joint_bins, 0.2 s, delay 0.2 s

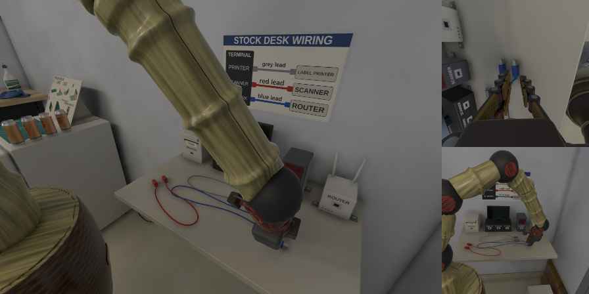R joints 36 18 39 88 52 35 -20, 593 -253 55, 41 26 -88, -75 -45 -48, 20. Torso joints 233. Base. Camera 312 -476 483, 43 77 -47, 87 -49 1

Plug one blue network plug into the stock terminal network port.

127 128 130 128 131 125 126 38 128 128 128 128
